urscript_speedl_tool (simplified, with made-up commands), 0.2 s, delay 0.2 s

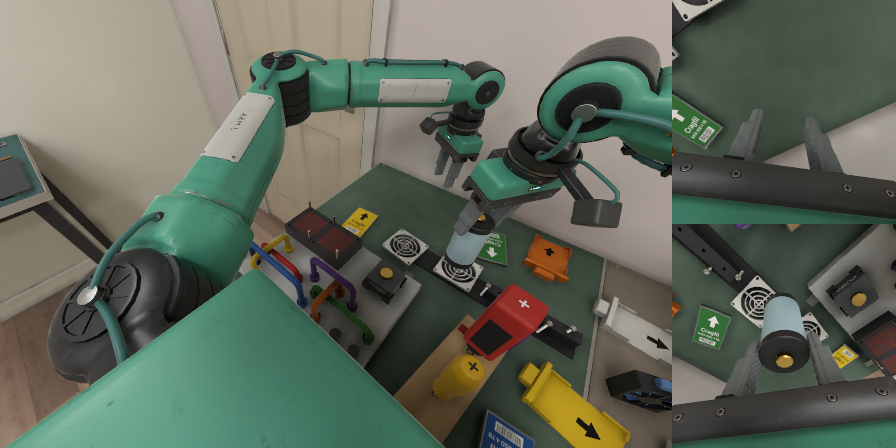R 227 283 278, -4 99 16, -97 0 -26, 49. L 272 363 523, 0 100 0, -15 0 99, 43. Base. Camera 475, 0 71 70, 100 0 0

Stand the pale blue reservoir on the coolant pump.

right: speedl(in_tool([-0.073, 0.217, 0.028, -0.10, -0.07, -0.58]), a=5)
right: rq_move(156)
left: speedl(in_tool([-0.001, 0.002, 0.002, 0.00, 0.00, 0.00]), a=5)
left: rq_move(155)
set_base([0.000, 0.000, 0.00])
